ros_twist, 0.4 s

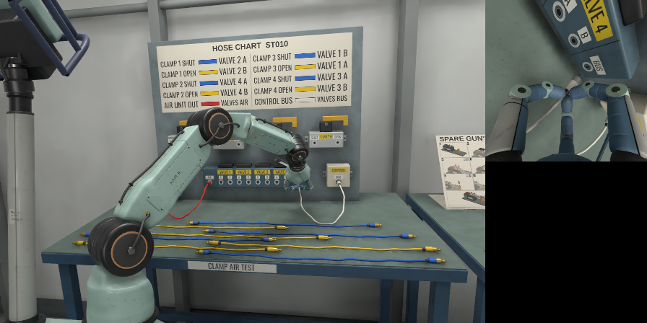R 606 -410 92, 67 -5 -74, 31 -89 34, 6, tips 0 -10 133, 12 7 130, -7 6 133. Base. Camera -706 -402 463, 97 16 -19, 15 -99 -4

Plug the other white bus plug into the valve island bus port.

twist: {linear: {x: 0.023, y: 0.005, z: -0.001}, angular: {x: 0.00, y: 0.00, z: -0.05}}
gripper: {position: 0.000}
thumb: {thumb_x: 0.000, thumb_y: 0.000, thumb_z: 0.000}
index: {index_x: 0.000, index_y: 0.000, index_z: 0.000}
middle: {middle_x: 0.000, middle_y: 0.000, middle_z: 0.000}
cmd_vel: {linear: {x: 0.000, y: 0.000}, angular: {z: 0.000}}
